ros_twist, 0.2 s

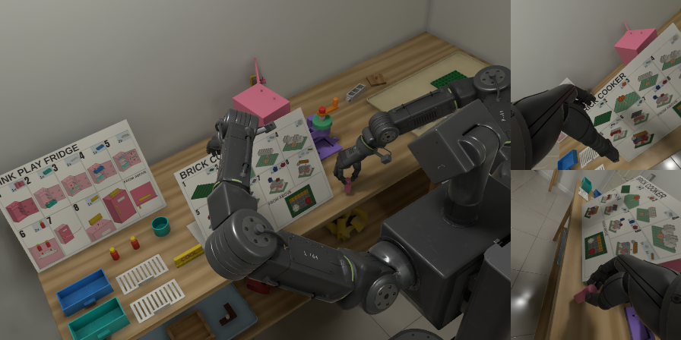R 477 -84 75, 0 0 -100, 50 87 0, 11, tips 12 26 105, 21 49 106, 6 51 105, -8 35 50, -18 34 45. L 507 261 340, 0 0 -100, -100 0 0, 81, tips 13 10 103, 18 -89 104, 3 -90 105, -11 -90 102, -24 -88 86. Base. Camera -315 614 1178, 64 -32 -70, -54 -84 -10

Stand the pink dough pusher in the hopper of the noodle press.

right_twist: {linear: {x: 0.005, y: 0.000, z: 0.008}, angular: {x: 0.00, y: 0.00, z: 0.00}}
right_gripper: {position: 0.000}
right_thumb: {thumb_x: 0.000, thumb_y: 0.000, thumb_z: 0.000}
right_index: {index_x: -0.001, index_y: -0.007, index_z: -0.004}
right_middle: {middle_x: -0.004, middle_y: -0.004, middle_z: 0.005}
right_ring: {ring_x: 0.000, ring_y: 0.004, ring_z: -0.005}
right_little: {little_x: 0.000, little_y: 0.000, little_z: 0.000}
left_twist: {linear: {x: 0.000, y: 0.000, z: 0.000}, angular: {x: 0.00, y: 0.00, z: 0.00}}
left_gripper: {position: 0.081}
left_thumb: {thumb_x: 0.000, thumb_y: 0.000, thumb_z: 0.000}
left_index: {index_x: 0.000, index_y: 0.000, index_z: 0.000}
left_middle: {middle_x: 0.000, middle_y: 0.000, middle_z: 0.000}
left_ring: {ring_x: 0.000, ring_y: 0.000, ring_z: 0.000}
left_little: {little_x: 0.000, little_y: 0.000, little_z: 0.000}
cmd_vel: {linear: {x: 0.000, y: 0.000}, angular: {z: 0.00}}
